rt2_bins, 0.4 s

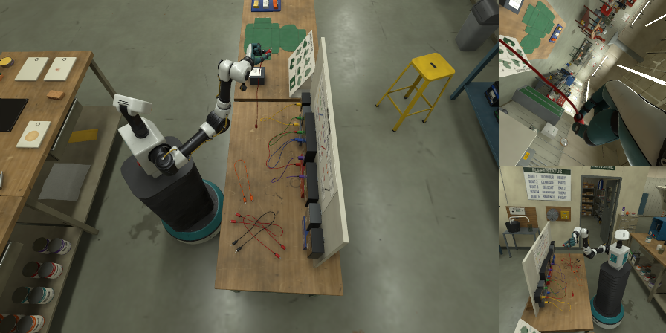R 692 -138 688, 98 -16 -14, 15 98 -9, 2, tips 16 35 124, 16 60 125, 7 45 63, -10 43 56, -22 42 51. Base. Camera 17 -968 1562, 25 40 -88, 80 -60 -5

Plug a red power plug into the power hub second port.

0 138 145 127 138 138 125 255 128 128 128 128 128 128 128 128 128 128 128 128 128 128 128 128 128 128
